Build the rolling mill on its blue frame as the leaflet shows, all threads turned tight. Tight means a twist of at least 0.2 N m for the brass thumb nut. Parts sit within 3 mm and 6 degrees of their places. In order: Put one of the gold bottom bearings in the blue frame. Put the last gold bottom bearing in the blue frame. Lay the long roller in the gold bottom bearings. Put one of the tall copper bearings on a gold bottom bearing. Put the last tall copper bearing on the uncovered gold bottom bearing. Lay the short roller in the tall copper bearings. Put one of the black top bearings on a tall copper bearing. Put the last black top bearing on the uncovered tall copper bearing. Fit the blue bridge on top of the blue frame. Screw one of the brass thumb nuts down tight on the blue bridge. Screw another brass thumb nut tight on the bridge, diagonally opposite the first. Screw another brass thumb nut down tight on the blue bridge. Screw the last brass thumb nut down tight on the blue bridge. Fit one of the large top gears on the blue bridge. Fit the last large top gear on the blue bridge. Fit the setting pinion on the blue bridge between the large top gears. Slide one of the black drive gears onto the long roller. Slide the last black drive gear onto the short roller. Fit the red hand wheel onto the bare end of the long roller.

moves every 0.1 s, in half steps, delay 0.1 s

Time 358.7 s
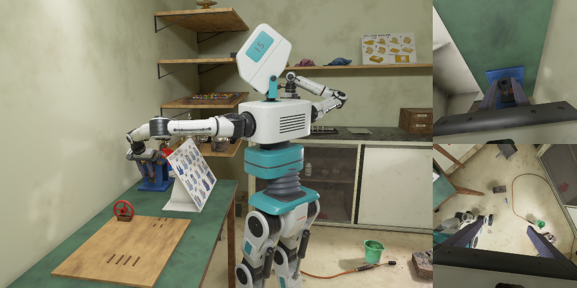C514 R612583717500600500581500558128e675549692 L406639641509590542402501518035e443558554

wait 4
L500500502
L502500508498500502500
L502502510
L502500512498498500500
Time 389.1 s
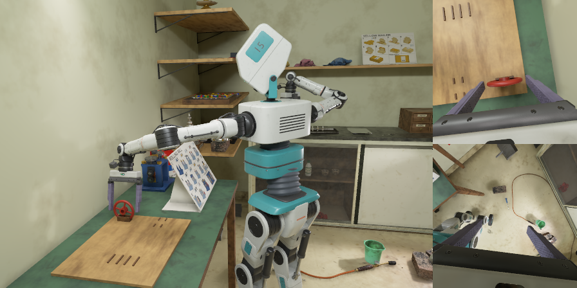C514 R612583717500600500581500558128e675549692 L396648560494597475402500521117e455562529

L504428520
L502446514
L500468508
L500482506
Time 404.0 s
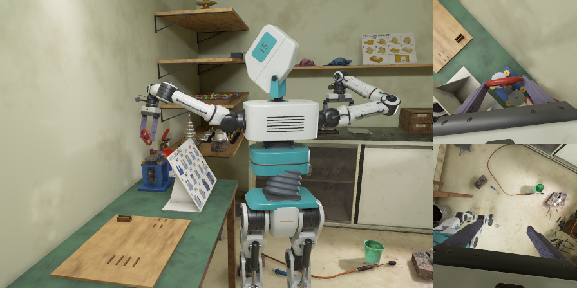C514 R671583678500600500600500505128e710549623 L404593661481597482432500574096e445527603

L507506496502516499500
L507506496502520499500
L507508496499526498500
L508510495499530498500
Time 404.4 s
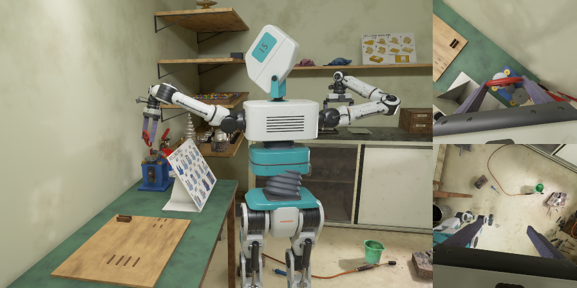C514 R671583678500600500600500505128e710549623 L405595659480597486444500583096e445527599

L511512495502532499500
L513512494502536499500e500512467
L517516497501544497500e499516465
L521520499500552496500e502512466
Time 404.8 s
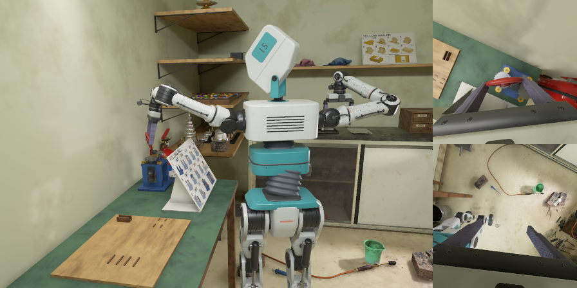C514 R671583678500600500600500505128e710549623 L408599658478597494473500596096e445530591

L523520500500558496500e506508465
L527520502501562497500e506508465
L530520502501564497500
L531520504498564497500
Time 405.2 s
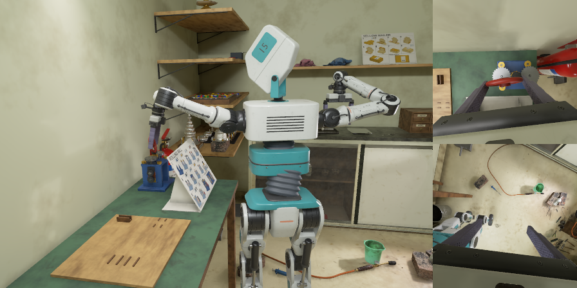C514 R671583678500600500600500505128e710549623 L413603659479598503514500599096e446531585

L533520508498566497500
L535518511500568496500
L537516510498568497500
L540516511498570497500
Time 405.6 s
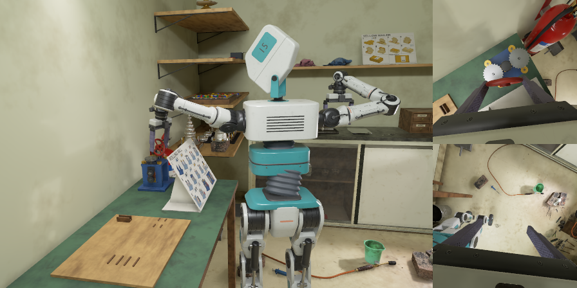C514 R671583678500600500600500505128e710549623 L420608660485598511561500580096e447533581

L542516514498574497500
L542514514497576499500e490528499
L545512515497578499500e488534503
L546510516496582498500e485536510
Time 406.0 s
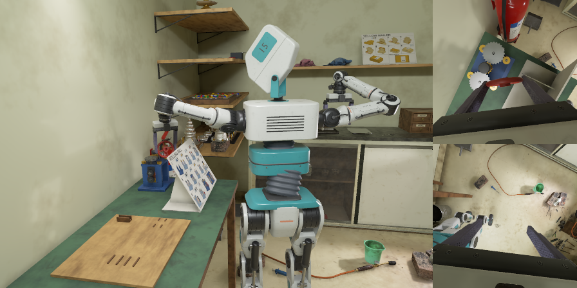C514 R671583678500600500600500505128e710549623 L430612664495599515596501527096e445539580

L548508517496584498500e483536518
L549504519497586499500e482540523
L551502517497588502500e480546529
L551500517497590502500e481542538
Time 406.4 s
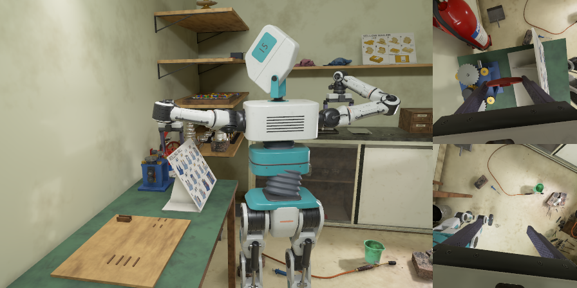C514 R671583678500600500600500505128e710549623 L441614668504599512592501462096e441548585

L551500517497592502500e483540544
L551496517497592502500e484542546
L548492517498592504500e487534551
L545490515498590504500e489526547
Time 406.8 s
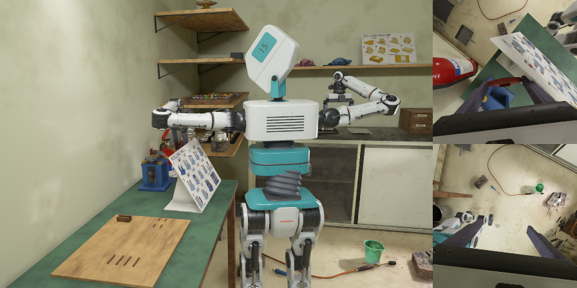C514 R671583678500600500600500505128e710549623 L452613672508600505545501411096e437557595

L543488513499588503500e493518545
L542488514499586503500e494514546
L539486513499582503500e497512544
L535486511502578503500
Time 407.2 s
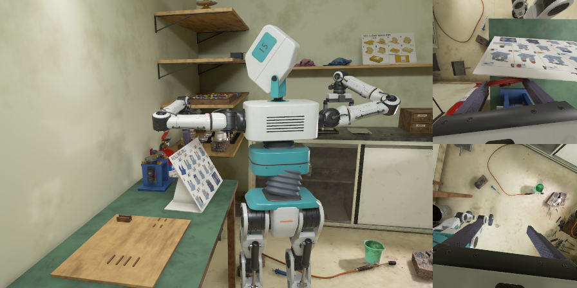C514 R671583678500600500600500505128e710549623 L460611674507600499488500401096e436559602

L533486508502574503500
L530486507501570502500
L526486507501566502500e504498528
L523486507501562502500
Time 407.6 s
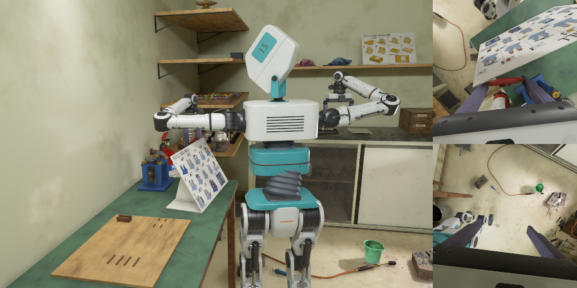C514 R671583678500600500600500505128e710549623 L468608676503600498432500426096e436561612

Re499500498 L522486505501556502500e502490518
Re499500498 L521486503503552501500e501488513
L517486504503548501500e503494508
L514490500501542502500e501498509
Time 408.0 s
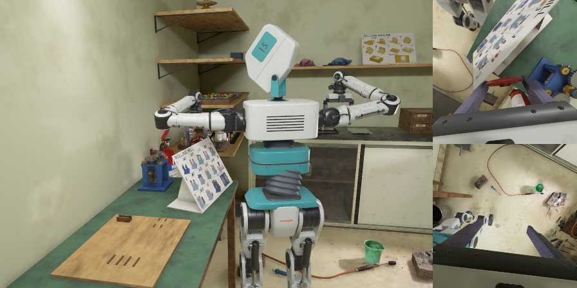C514 R671583678500600500600500505128e710549623 L472606677501600499410500456096e437559615

L513490501501536502500e503494508
L511490503502532499500e500494504
L510490501502528499500e502494503
L507492500500522500500
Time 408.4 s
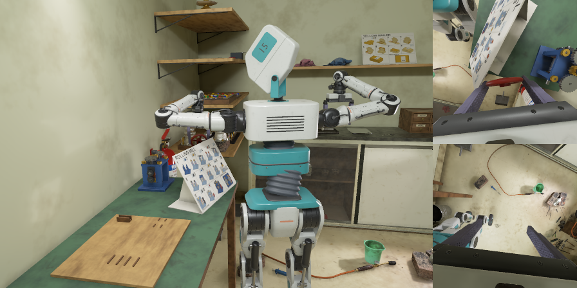C514 R671583678500600500600500505128e710549623 L475604678501600500401500484096e437558617

L506494501501518502500
L504496500500514500500
L502496499500508500500
hold
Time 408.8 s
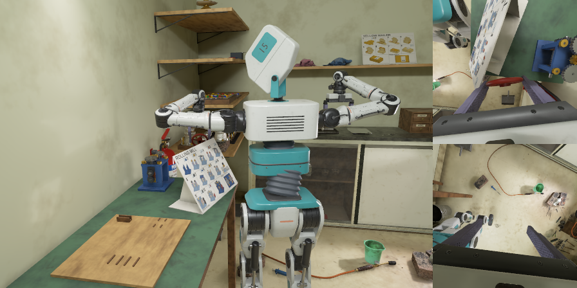C514 R671583678500600500600500505128e710549623 L475603678500600500400500495096e437558617

hold
L480496506500500500500
L457492510
L442492517500496500500
